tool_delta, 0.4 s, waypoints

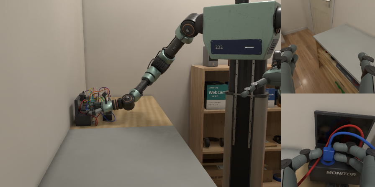R -302 352 1493, -98 17 -11, -13 -13 98, 21, tips 0 -20 130, 12 18 130, -12 19 130. L 388 157 834, -52 41 -74, -82 0 58, 126, tips 0 75 145, 12 -74 147, -12 -74 147. Base. Camera 1228, 0 17 99, 100 1 0

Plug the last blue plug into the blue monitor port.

R504500471500500500508t500497499i500505501m500503500 L500500500500500500500 B500500500
